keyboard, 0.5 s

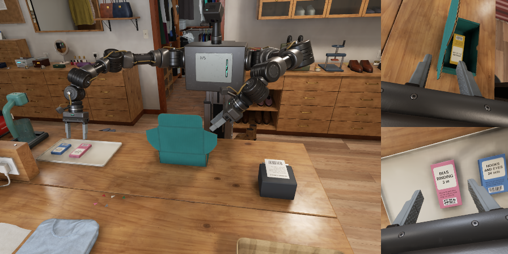R -576 546 992, -6 94 -33, -98 1 18, 78. L 78 422 829, -69 71 14, 17 -3 98, 44. Base. Camera 638, -2 46 89, 100 3 0

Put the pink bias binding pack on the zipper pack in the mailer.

R> f28 x3
